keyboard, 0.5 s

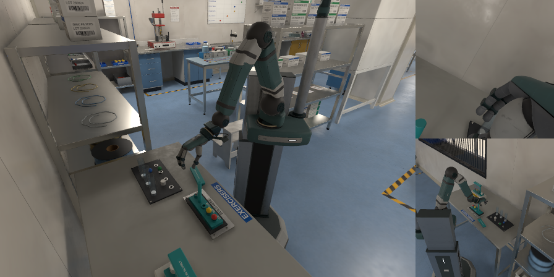R -73 562 714, -18 94 -30, -90 -27 -34, 29, tips 15 25 125, 24 69 126, 7 69 126. Base. Camera 1587, 1 52 86, 100 -1 0

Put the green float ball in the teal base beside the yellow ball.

> a73 f42 w85 k2 e16 l5
